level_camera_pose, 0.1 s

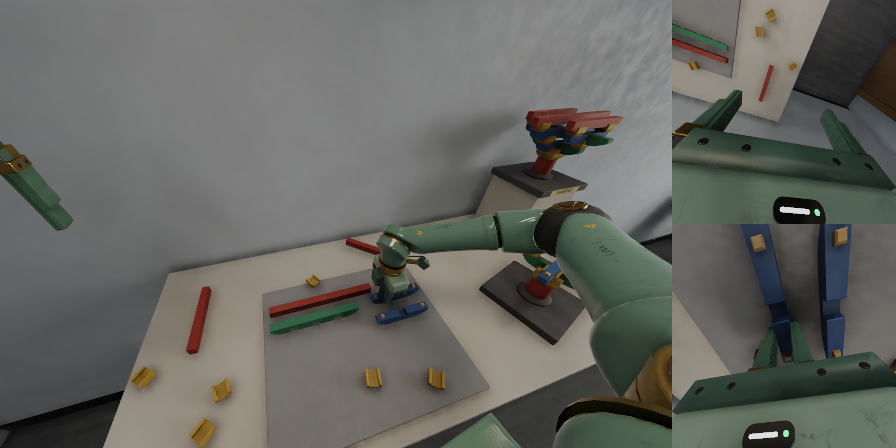R 143 567 389, 1 100 0, 29 0 -96, 19. L -389 160 193, 0 100 0, -92 0 -39, 110. Base. Head -23 38. Camera 600, 0 62 79, 100 0 0
R536642347501600500529500404019 L403540298500600500408500461110 B500500500 E500500

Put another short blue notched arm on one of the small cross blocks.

R536641347501600500529500404000
